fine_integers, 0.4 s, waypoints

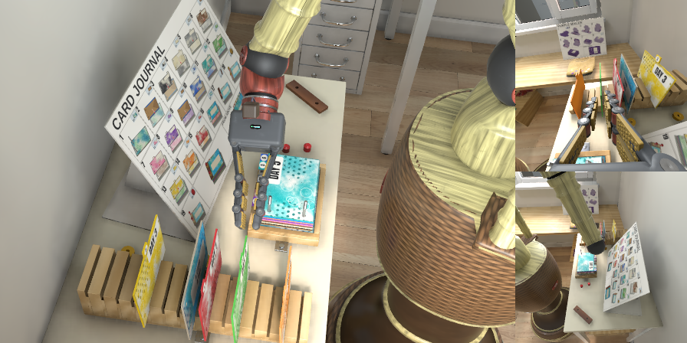R 366 325 935, -30 81 -50, 95 30 -9, 13. Camera 99 953 1876, 24 -59 -77, -90 -43 5
36604,32532,93512,-13258,-17170,-6578,1302

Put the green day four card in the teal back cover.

35386,35562,91647,-13272,-17171,-6575,1300
